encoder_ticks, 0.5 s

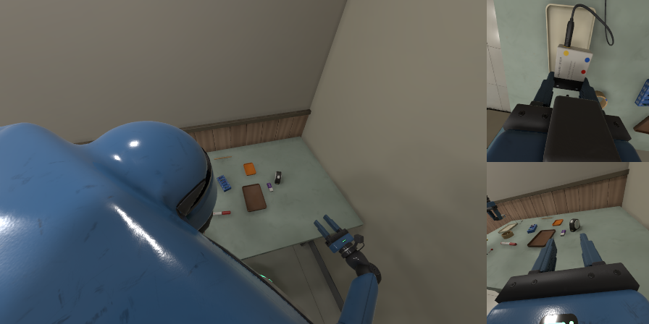R joints -4 8 71 88 -69 80, 532 23 151, 28 96 -9, 96 -28 -1, 47. L joints 86 26 75 0 -98 -20, 119 739 119, 0 5 -100, 91 -41 -2, 49. Torso joints 782. Base. Camera 83 58 885, 44 48 -76, 74 -67 0
2006,2139,2850,3054,1257,2959,47,3024,2348,2896,2048,931,1817,49,782,0,0,2048

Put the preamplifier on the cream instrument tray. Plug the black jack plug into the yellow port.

2007,2139,2850,3055,1257,2959,47,3026,2383,2704,2048,1055,1893,39,782,0,0,2048
